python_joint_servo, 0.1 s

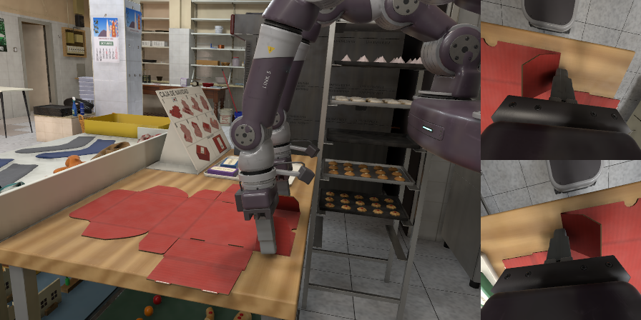R joints -8 55 23 88 3 25 6, 401 -136 19, -20 -1 -98, 1 100 -1, 0. L joints -12 56 23 86 5 26 6, 405 109 19, -20 0 -98, 2 100 0, 0. Torso joints 803. Base. Camera 326 734 347, 21 -94 -25, -97 -23 4
right.servo_j([-0.141, 0.963, 0.406, 1.544, 0.054, 0.432, 0.106])
right.gripper.move(0.000)
left.servo_j([-0.204, 0.971, 0.410, 1.503, 0.086, 0.457, 0.107])
left.gripper.move(0.000)
torso.move(0.803)
base.move(0.000, 0.000, 0.000)

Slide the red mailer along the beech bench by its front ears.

right.servo_j([-0.179, 0.925, 0.443, 1.606, 0.080, 0.374, 0.107])
left.servo_j([-0.195, 0.922, 0.456, 1.579, 0.101, 0.387, 0.086])
